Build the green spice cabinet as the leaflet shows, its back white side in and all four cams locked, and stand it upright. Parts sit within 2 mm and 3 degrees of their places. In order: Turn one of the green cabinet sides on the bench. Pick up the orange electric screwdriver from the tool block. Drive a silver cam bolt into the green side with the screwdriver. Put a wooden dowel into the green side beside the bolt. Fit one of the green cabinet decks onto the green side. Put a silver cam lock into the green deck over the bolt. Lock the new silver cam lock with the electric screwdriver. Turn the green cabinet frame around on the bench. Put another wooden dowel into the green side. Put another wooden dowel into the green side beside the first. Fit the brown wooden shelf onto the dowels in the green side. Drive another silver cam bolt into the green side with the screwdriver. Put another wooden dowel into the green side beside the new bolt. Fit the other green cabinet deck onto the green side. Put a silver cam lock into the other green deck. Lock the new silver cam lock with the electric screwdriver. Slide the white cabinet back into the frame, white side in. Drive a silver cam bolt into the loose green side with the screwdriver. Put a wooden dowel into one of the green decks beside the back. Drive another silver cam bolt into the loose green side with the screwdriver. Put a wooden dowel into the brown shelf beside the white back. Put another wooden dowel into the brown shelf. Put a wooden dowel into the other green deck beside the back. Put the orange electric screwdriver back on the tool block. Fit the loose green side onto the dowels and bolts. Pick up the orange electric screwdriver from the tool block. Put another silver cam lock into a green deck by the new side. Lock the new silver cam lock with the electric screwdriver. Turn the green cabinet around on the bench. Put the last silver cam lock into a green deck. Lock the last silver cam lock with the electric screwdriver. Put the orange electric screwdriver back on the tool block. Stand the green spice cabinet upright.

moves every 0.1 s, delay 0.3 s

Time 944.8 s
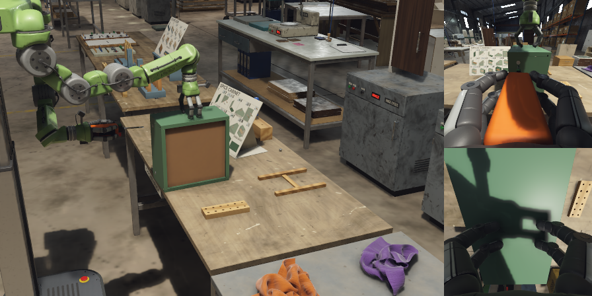C523 R463669753501600500541500409056t518464636i518536636m482536636r482466636e400618712 L385677732591505541541502409034t518526646i518476646m482475646r482526646e305655776

hold
Rr500497502
Rt501500501m500498502
Rr500496502
hold
Rm500499502
Rr500495502
R502502501
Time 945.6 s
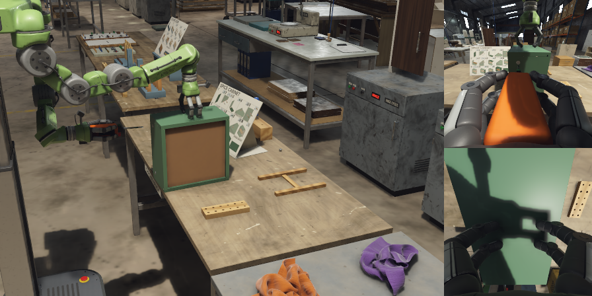C523 R463669753501600501541500409056t519464636i518536636m482535636r482465636e400619712 L385677731591505542542502409034t518526646i518476646m482475646r482526646e305655776

R501505501m500500502
R500501501500501501500
R497489500
R498478500m500502501
R498472499t500500499i500500499m500501499r500502499
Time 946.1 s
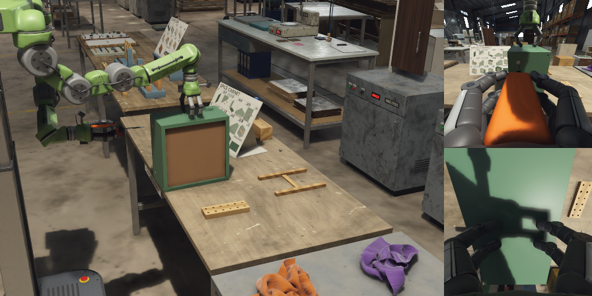C523 R464669753500600500541500409056t519464636i518536636m482534636r482463637e400618712 L386678732591505542542502409034t518526646i518476646m482475646r482526646e305655776

R498479499
R498490499r500503499
hold
hold
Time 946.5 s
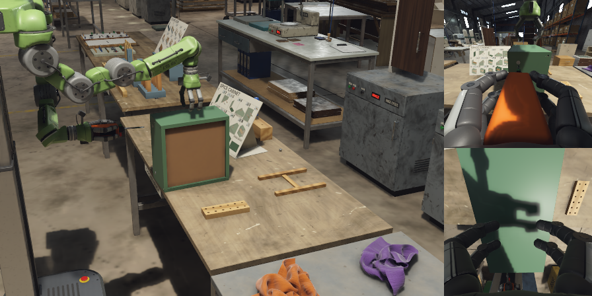C523 R464661753499600500541500409056t519464636i518536636m482535637r482462637e400613712 L386677732591505542542502409034t518526646i518476646m482475646r482526646e305655776

hold
hold
hold
hold
